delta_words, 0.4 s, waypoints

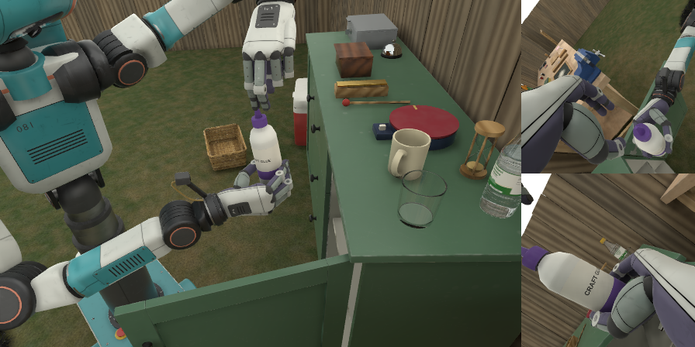R 1 418 561, 52 -16 84, 84 -6 -54, 35, tips 17 18 122, 22 68 123, 4 67 122, -12 69 119, -27 66 108. L -10 252 539, 5 100 0, 27 -1 96, 45, tips 15 -17 122, 24 -77 123, 6 -77 123, -8 -31 78, -18 -32 70. Camera 1335, -4 61 79, 100 7 0

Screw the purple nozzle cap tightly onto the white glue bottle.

R up 1 tipaway 0 close 15t502531490i499480495m500497499r500493499l500500500 L left 2 away 2 tipnear 1 ccw 4 close 3t500498500i500501500m500501500r500500499l500500500
